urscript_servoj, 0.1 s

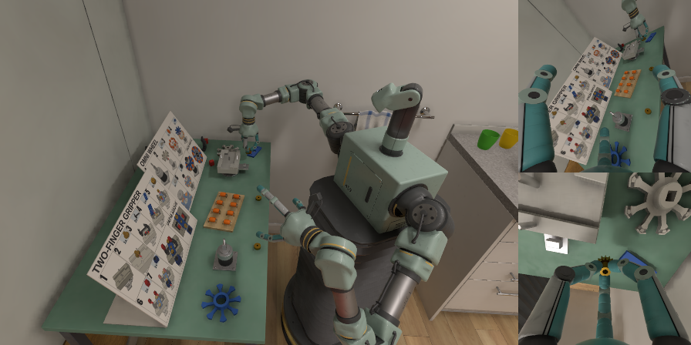R joints 65 102 -74 101 -116 97 -79, 279 -610 880, 0 0 -100, -65 -76 0, 11, tips 0 -13 147, 12 7 146, -12 7 146. L joints 47 29 -14 132 -117 88 -124, 416 33 1121, 23 -95 -23, -97 -20 -14, 142, tips 0 82 147, 71 -41 147, -71 -41 147. Torso joints 310. Base. Camera 660 558 1711, -28 -73 -62, -94 33 3
servoj([1.1298, 1.7746, -1.2856, 1.7695, -2.0255, 1.6903, -1.3786]) # right
rq_move(236) # right
set_thumb([0.000, -0.013, 0.147]) # right
set_index([0.012, 0.007, 0.146]) # right
set_middle([-0.012, 0.007, 0.146]) # right
servoj([0.8245, 0.4976, -0.2431, 2.3080, -2.0472, 1.5351, -2.1649]) # left
rq_move(0) # left
set_thumb([0.000, 0.082, 0.147]) # left
set_index([0.071, -0.041, 0.147]) # left
set_middle([-0.071, -0.041, 0.147]) # left
set_torso([0.310])
set_base([0.000, 0.000, 0.0000])

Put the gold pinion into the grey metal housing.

servoj([1.1155, 1.7421, -1.1652, 1.7648, -2.0862, 1.8348, -1.4716]) # right
rq_move(255) # right
set_thumb([0.000, -0.003, 0.141]) # right
set_index([0.000, 0.000, 0.139]) # right
set_middle([0.000, -0.001, 0.139]) # right
servoj([0.8249, 0.4974, -0.2437, 2.3067, -2.0472, 1.5351, -2.1652]) # left
